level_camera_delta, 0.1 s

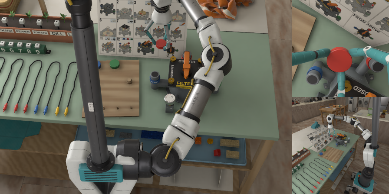R 39 1251 1165, 0 100 1, 100 0 -6, 41, tips 0 -27 198, 22 12 199, -23 16 199. Base. Camera 1411, -2 82 57, 100 2 0

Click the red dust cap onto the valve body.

R577477500500490499486t500519495i477489492m523479490 B500500500
